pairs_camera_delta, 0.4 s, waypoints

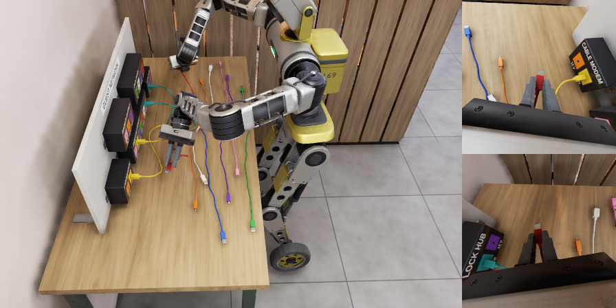R -225 -382 1683, -28 2 96, 92 -28 28, 14. L -199 30 1284, -24 97 4, -94 -25 24, 14. Base. Camera 1039, 0 -70 -72

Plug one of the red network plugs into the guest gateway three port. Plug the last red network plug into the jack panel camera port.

R: position x=-10 y=+13 z=-52 rotation rx=-0.3 ry=-17.8 rz=-18.3 grip=-14 | L: position x=-11 y=-83 z=+76 rotation rx=+0.2 ry=+17.6 rz=+18.3 grip=-14 | base forward=+0 left=+0 turn_left=+0.0
